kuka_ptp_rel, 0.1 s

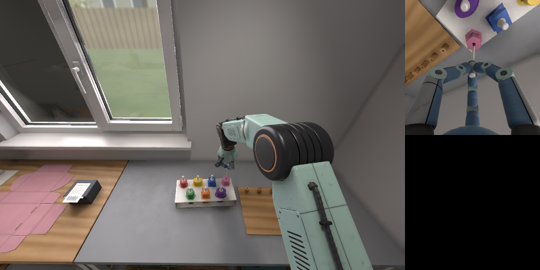R joints -13 42 76 -12 52 -5, 615 101 203, 13 -12 -98, 90 42 7, 7, tips 0 -11 146, 9 5 146, -11 7 146. Torso joints 310. Base. Camera 57 213 799, 81 3 -58, 4 -100 0

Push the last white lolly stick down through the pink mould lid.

PTP_REL {A1 0.01, A2 0.28, A3 -0.10, A4 -0.02, A5 -0.02, A6 0.01}
GRIP(0.0)
